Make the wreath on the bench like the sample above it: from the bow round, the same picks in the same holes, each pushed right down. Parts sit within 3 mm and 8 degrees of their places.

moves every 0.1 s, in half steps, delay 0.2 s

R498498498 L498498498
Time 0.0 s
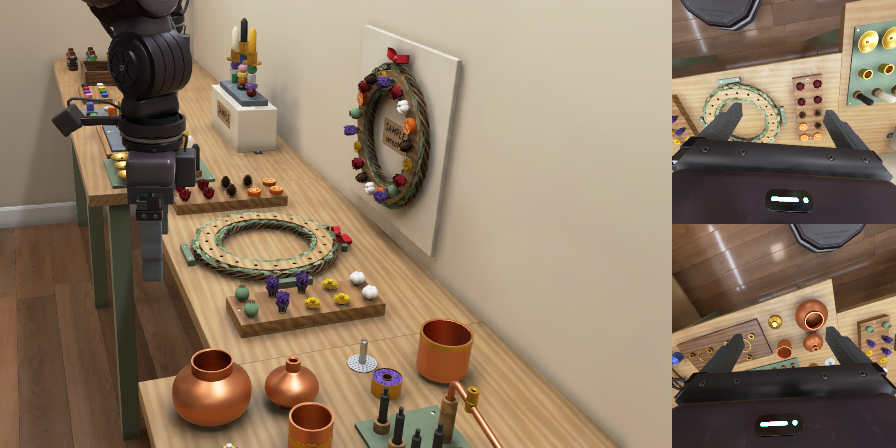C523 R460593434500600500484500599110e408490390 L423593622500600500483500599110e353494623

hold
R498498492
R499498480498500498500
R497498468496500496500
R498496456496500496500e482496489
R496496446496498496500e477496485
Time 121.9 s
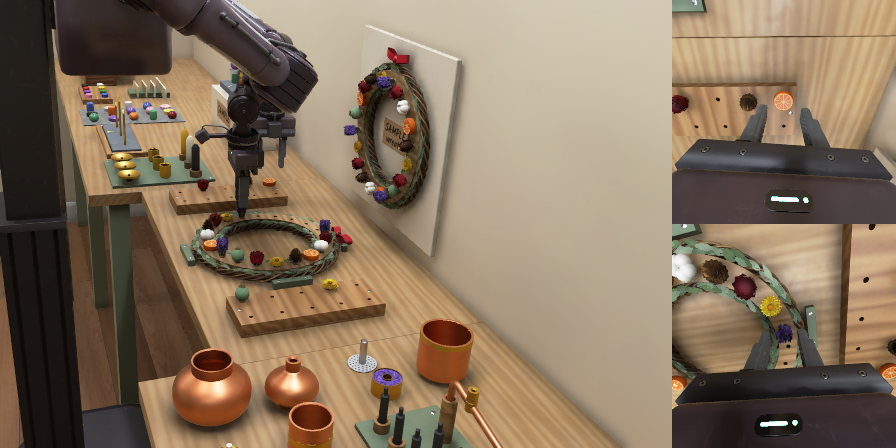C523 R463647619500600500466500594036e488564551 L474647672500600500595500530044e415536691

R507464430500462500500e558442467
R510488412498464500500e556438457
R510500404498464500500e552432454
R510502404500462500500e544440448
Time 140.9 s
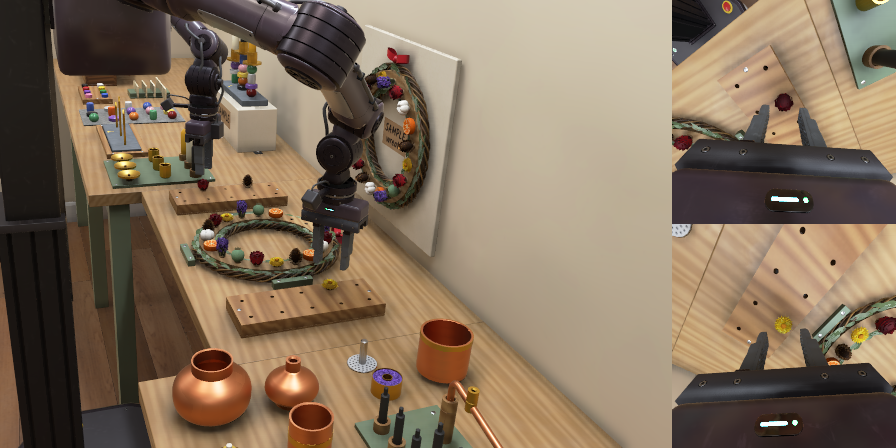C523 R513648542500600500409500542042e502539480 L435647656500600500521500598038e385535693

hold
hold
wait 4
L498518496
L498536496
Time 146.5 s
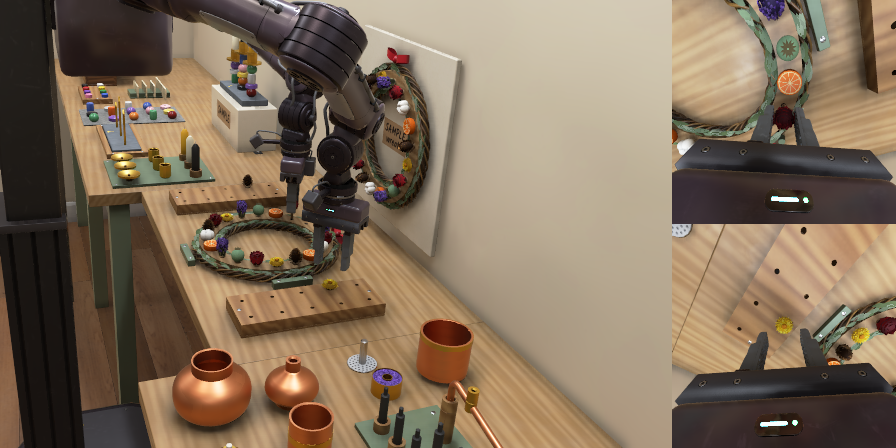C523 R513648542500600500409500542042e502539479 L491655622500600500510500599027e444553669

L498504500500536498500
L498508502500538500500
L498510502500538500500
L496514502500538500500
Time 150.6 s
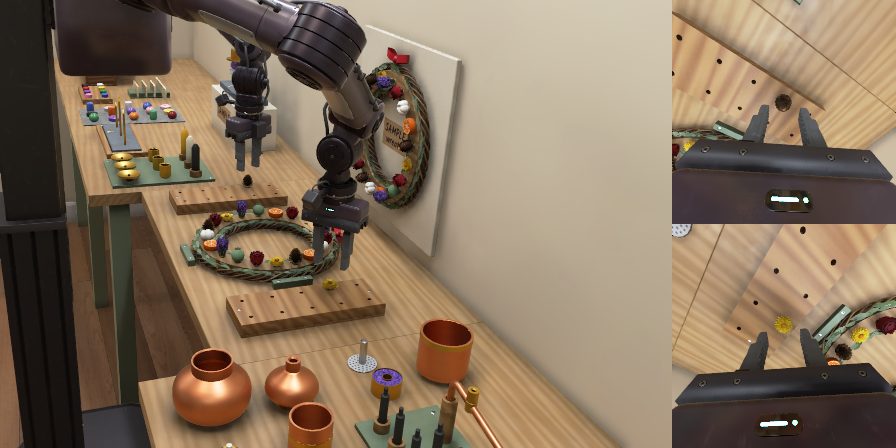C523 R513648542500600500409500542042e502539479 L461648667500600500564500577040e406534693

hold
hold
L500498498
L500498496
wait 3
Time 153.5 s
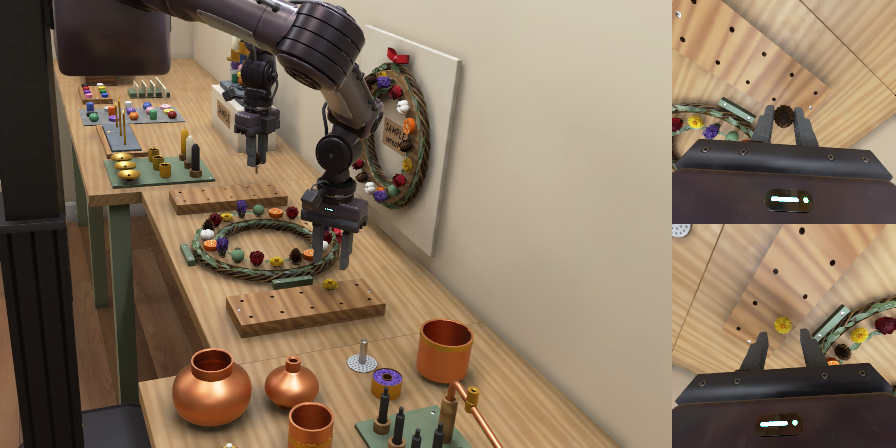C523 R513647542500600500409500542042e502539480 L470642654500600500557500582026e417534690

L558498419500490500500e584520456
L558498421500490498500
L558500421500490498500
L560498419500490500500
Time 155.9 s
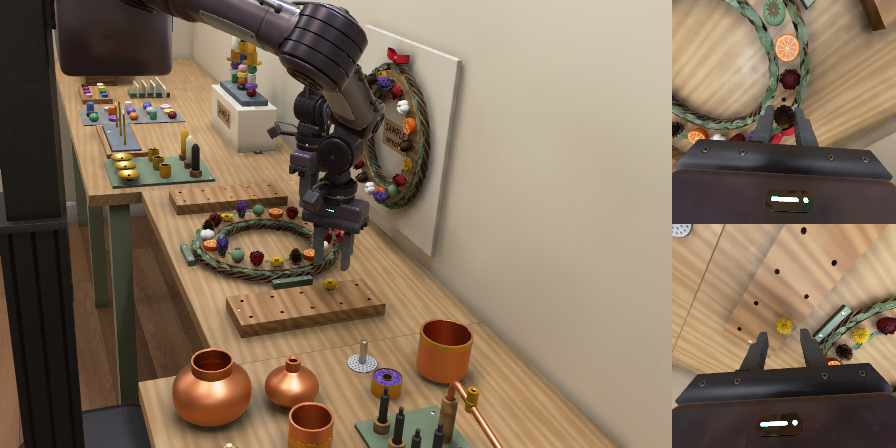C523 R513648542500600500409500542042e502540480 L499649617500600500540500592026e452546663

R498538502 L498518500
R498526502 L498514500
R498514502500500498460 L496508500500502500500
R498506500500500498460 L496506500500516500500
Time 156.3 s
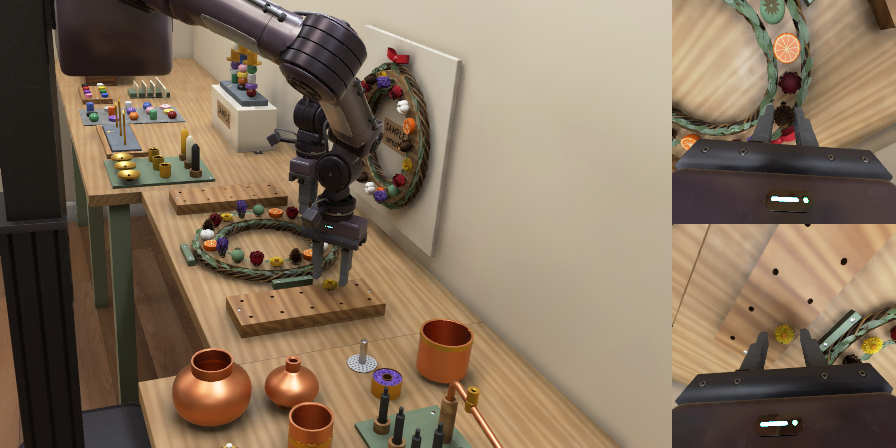C523 R513657542500600500409500542042e502544483 L499654617500600500540500592026e452549662

R498504500500500500460 L496506500500530500500
L498504502500536500500
R498498500500500500460 L498508502498538500500
L498512502500538500500
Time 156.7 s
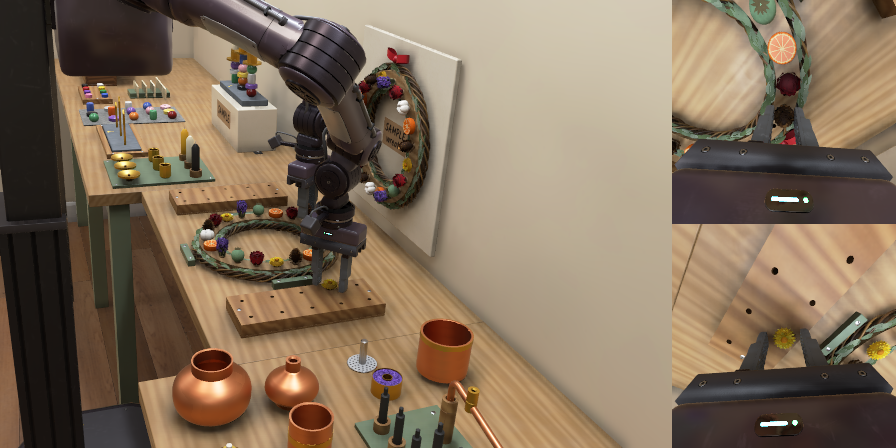C523 R513659541500600500409500542033e502545483 L499655617500600501554500584026e453548661

L498514502500538498500
L498518502500538498500e511496488
L498522502500536500500e511498486
L498522502500522500500e507502488
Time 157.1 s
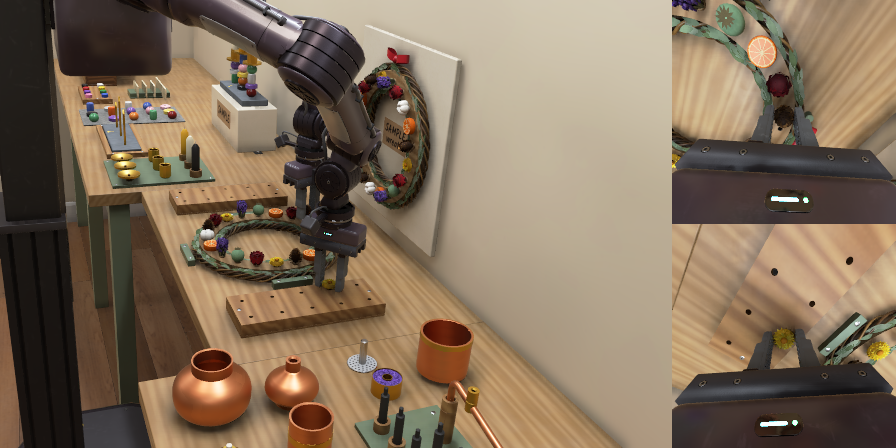C523 R513659541500600500409500542030e502544483 L499657617500600500576500565026e455546660

L498520502e502510490
L498518502
R498500502 L496518502
hold
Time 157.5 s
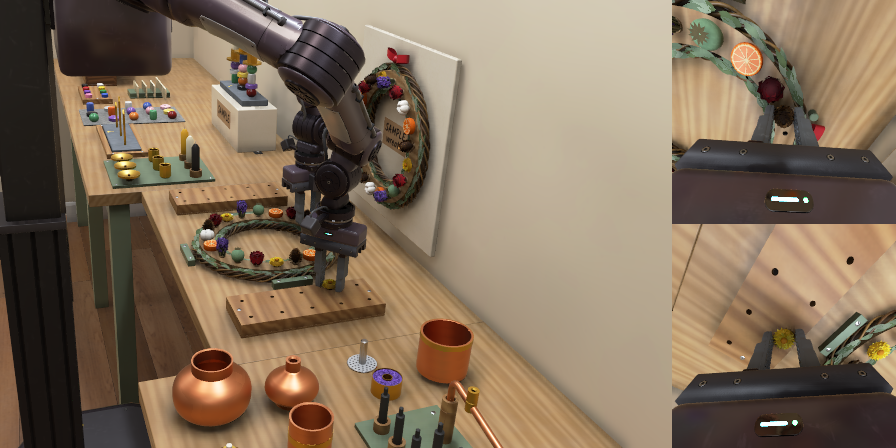C523 R513659541500600500409500542030e502544483 L499659617500600500584500554026e455547659

hold
hold
L496514502
L496514502500500500512
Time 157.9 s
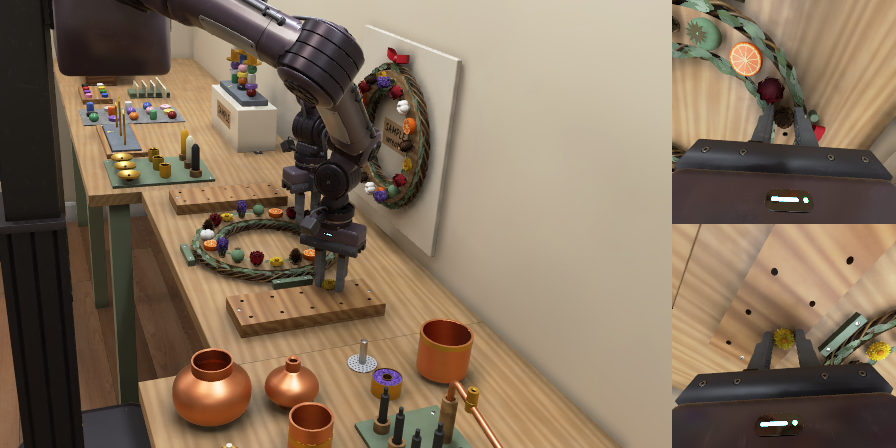C523 R513659541500600500409500542030e502545483 L499660617500600500584500554026e455547659

L496508502
R498496502 L496502502
R498480500 L496500502
R498460500
R496434502500494500500
R495416512500486500500
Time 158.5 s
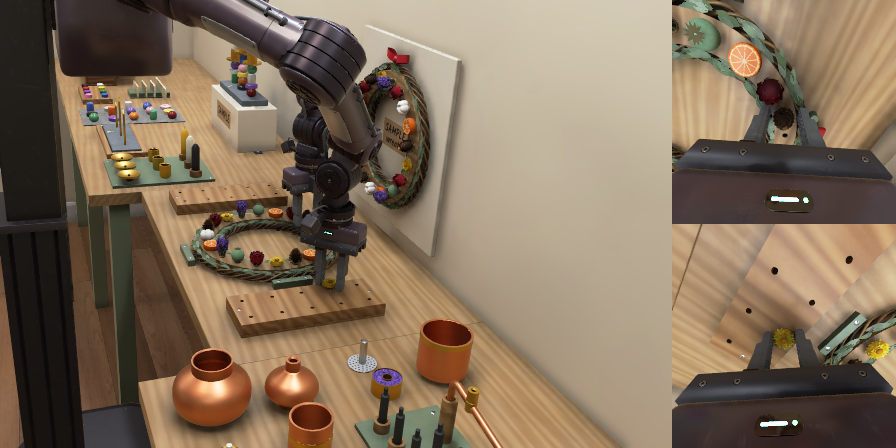C523 R513656542500600500409500542030e502543481 L499660617500600500584500554038e455547659

R492428538500482500500e517472519 L498496500
R491450566498480500500e530484551 L500494502
R490476586498478500500e534500580 L500480502
R488492598500478500500 L496464506
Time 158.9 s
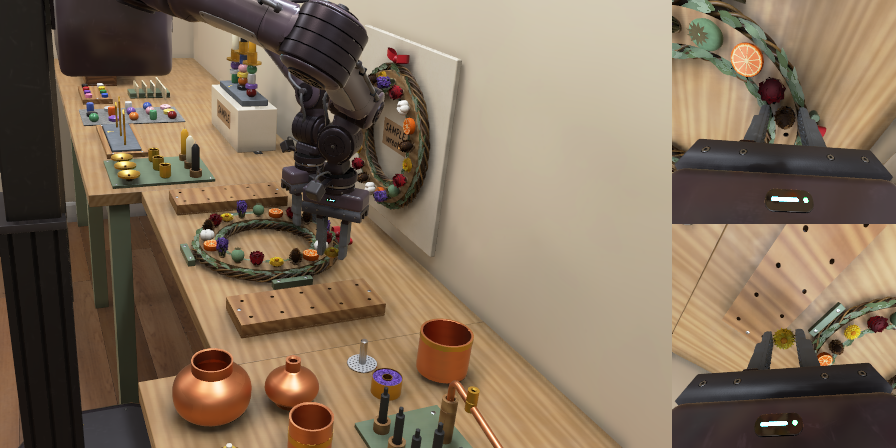C523 R512641547500600501405500532030e505537484 L499659617500600500584500554038e455547659

R485498599500480500500 L483442517
R485498599500480500500 L468430533
R485498599500478500500 L451446554
R485500599500478498500 L439470569e447468564
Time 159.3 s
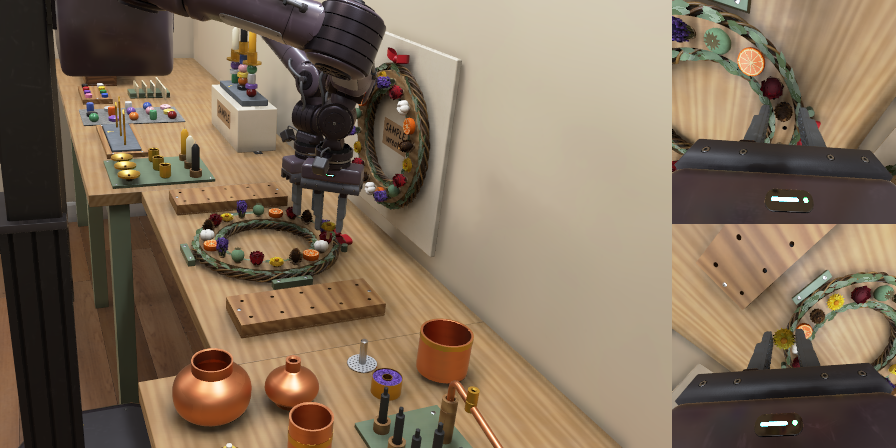C523 R510639568500600500401500516030e510539504 L497650620500600500584500554038e452540667

R485500599500480498500 L432488577
R488498598502480500500e492500598 L432496577
R488498596502478500500 L432500577
R490504592500478500500 L434500575
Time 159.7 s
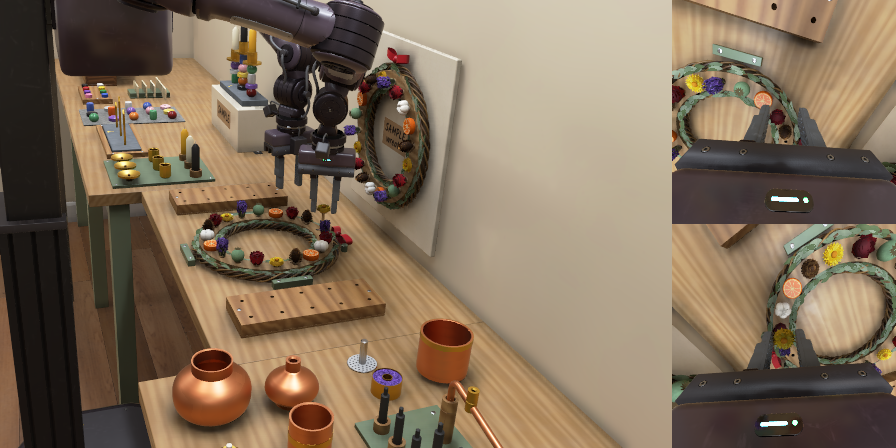C523 R508639591500600499400500499030e510541526 L484644635501600500584500554038e437534681

R491526566500478500500 L441500565
R494546538502480498500 L447500556e445482525
R499544514502484498500 L464498538e463488514
R502532498502486500500 L479496521
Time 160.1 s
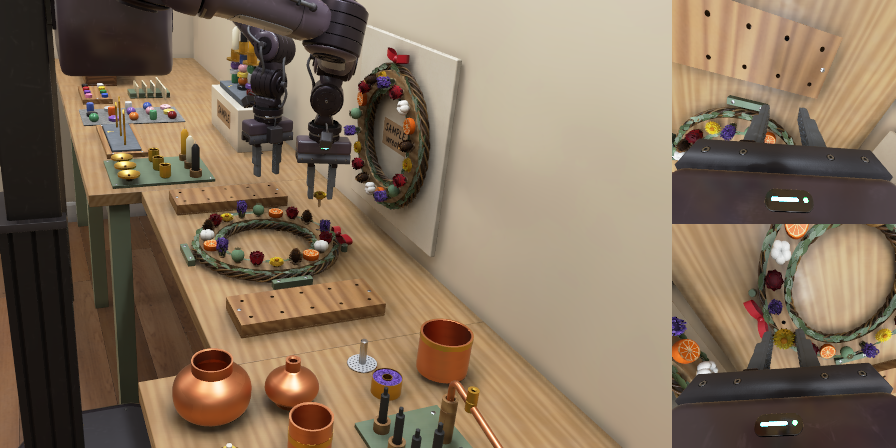C523 R506643609500600499402499482030e504544543 L470644652500600500584500554038e421531690

R500516494 L490498508
R498504496 L496500502
hold
hold
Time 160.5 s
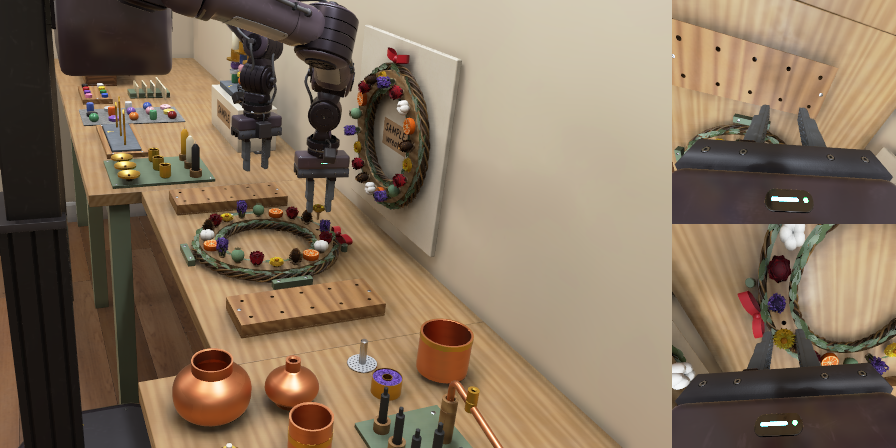C523 R506649610500600500403500475030e503545544 L466644656500600500584500554038e417530691

hold
hold
R500498494 L500498494
hold
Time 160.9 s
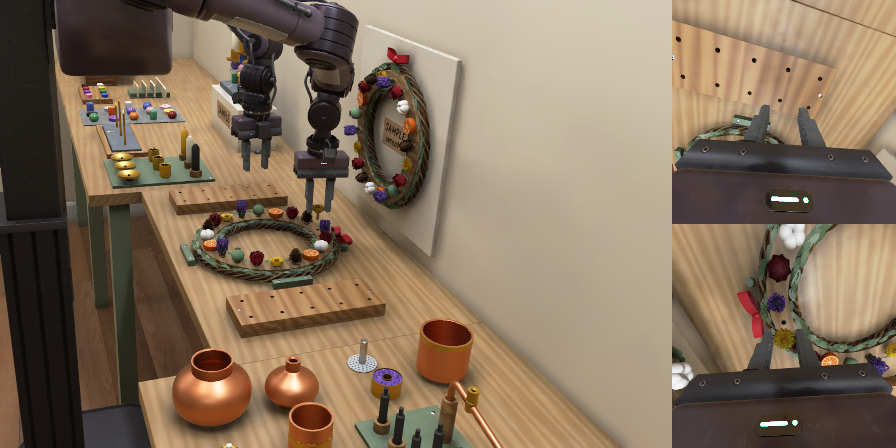C523 R506649610500600500403500475030e503545544 L466644656500600500584500554038e417530691

L500498496
R498498496
hold
hold
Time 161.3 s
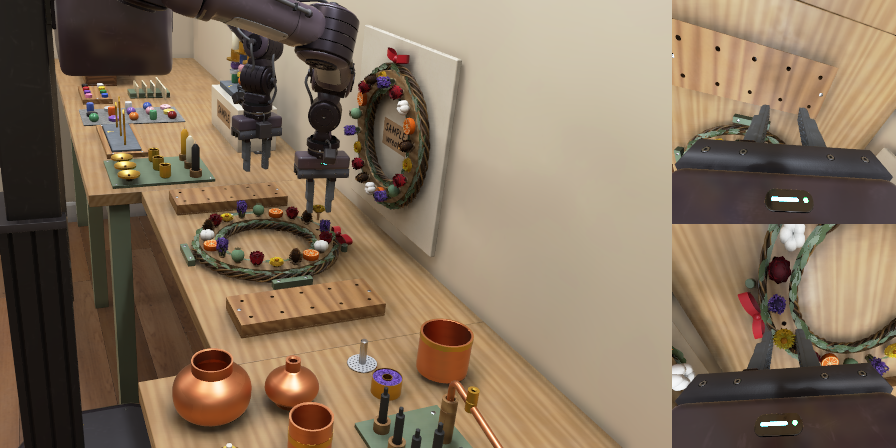C523 R506649609500600500403500475030e503545544 L466644656500600500584500554038e417530691

R498508496
R498520494
R498522494
R498518496
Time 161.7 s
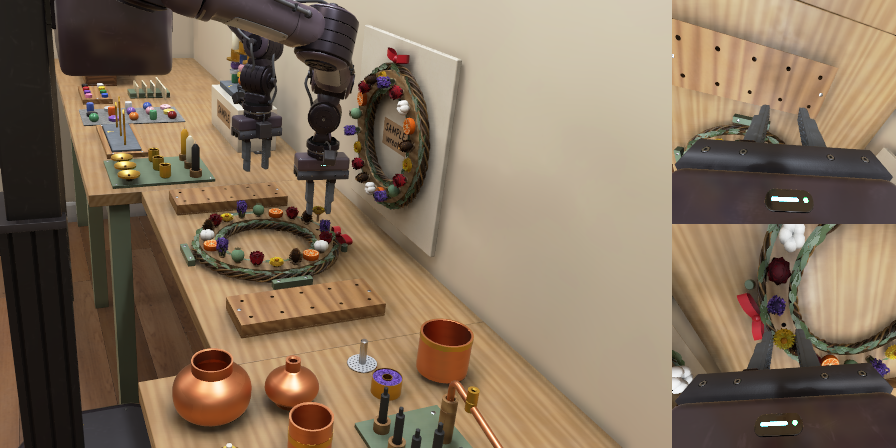C523 R506652609500600500403500475030e503547544 L466644656500600500584500554038e417530691

R498512496
R498508498500496498500
R498506498500482500500
R498506496500470500500
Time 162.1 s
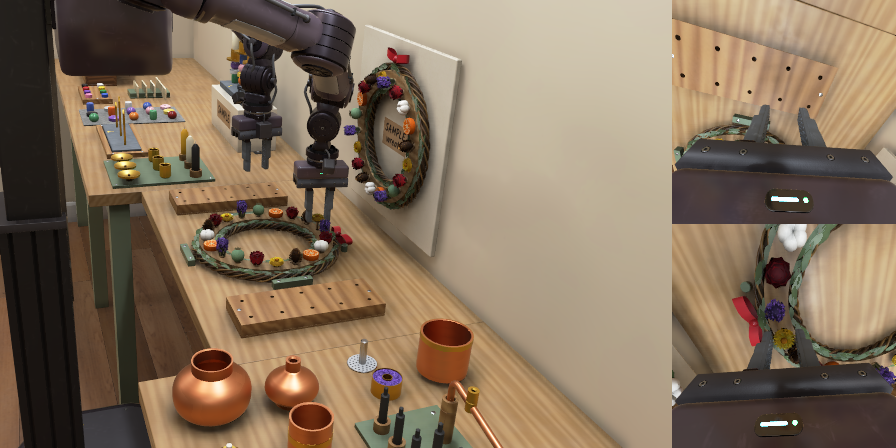C523 R506655609500600500404500473030e502548545 L466644656500600500584500554038e417530691

R500506496500464500500
R498508496500462500500
R498512496500462500500
R498516496500462500500e493494518
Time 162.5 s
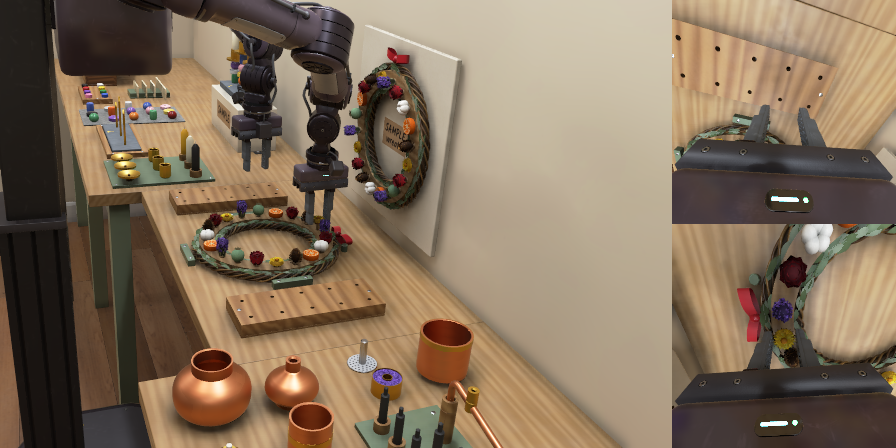C523 R506656609500600500414500450030e502547546 L466644656500600500584500554038e417530691

R498520494500462500500
R498524494500464500500
R498526494500478500500
R496526494
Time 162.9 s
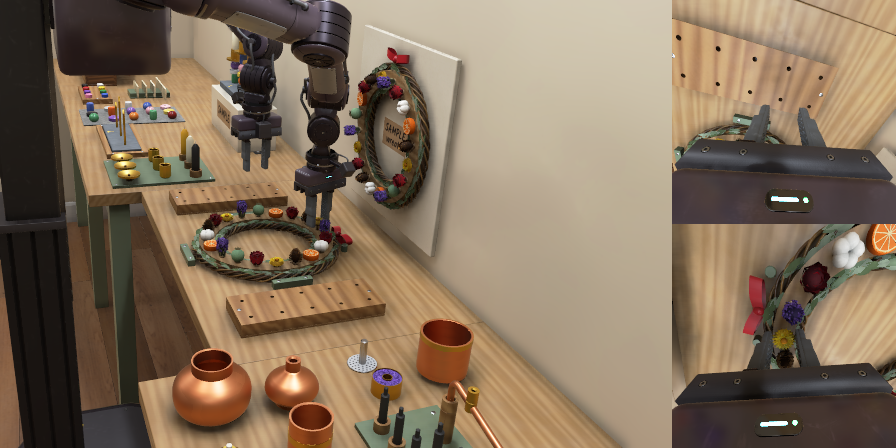C523 R506658609500600501431501427030e501545548 L466644656500600500584500554038e417530691

R496524494
R498522494
R498518494
hold
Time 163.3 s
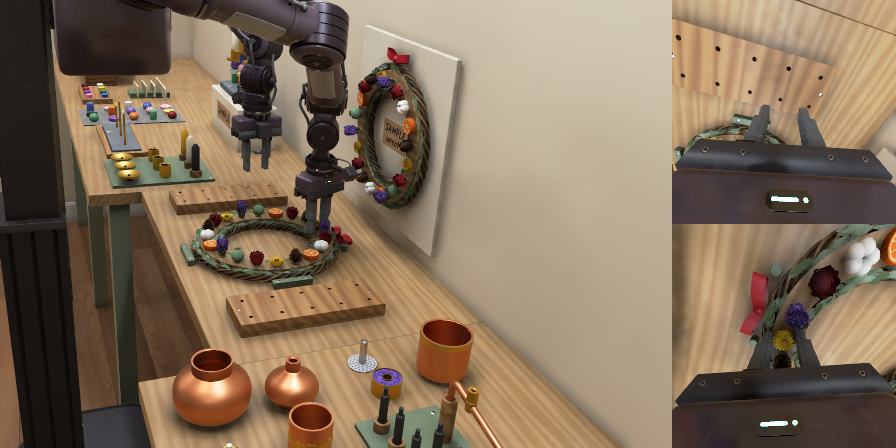C523 R506660609500600501434501425030e500546549 L466644656500600500584500554038e418530691

hold
R498506494498500500513
R498502494
R498500494
hold
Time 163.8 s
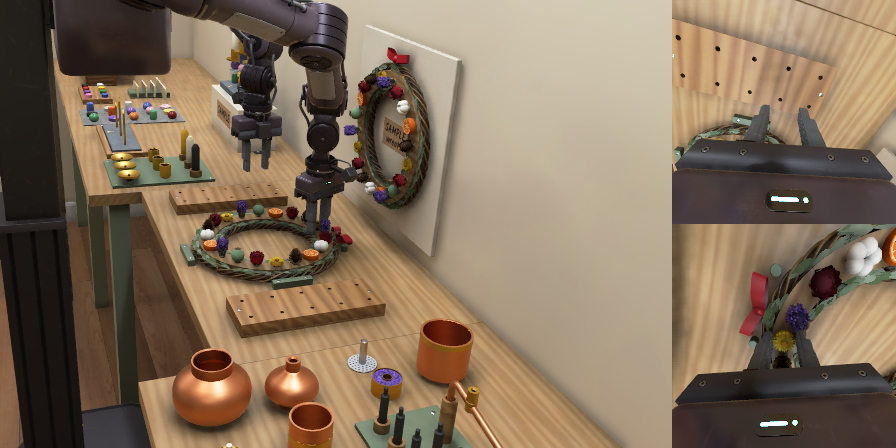C523 R506660609500600500434500425034e500546549 L466644656500600500584500554038e417531691

hold
R496498496
hold
R498496498
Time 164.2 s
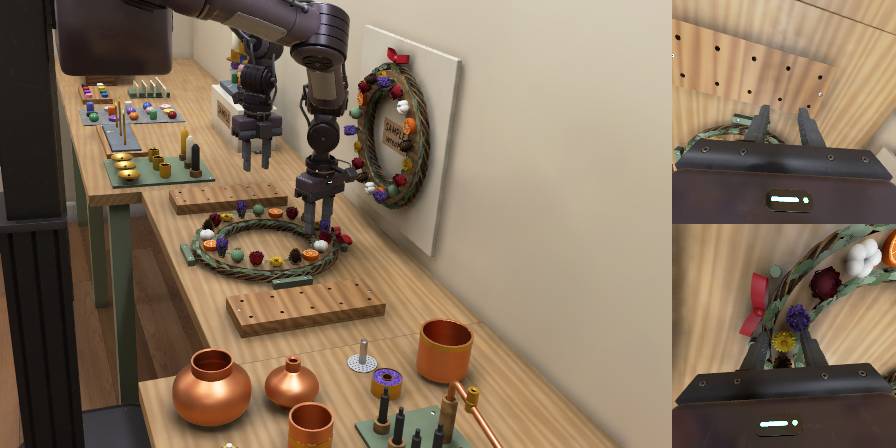C523 R506660609500600500434500425043e500546549 L466644656500600500584500554038e417530691

R500486498
R500476498
R498472496
R498474496
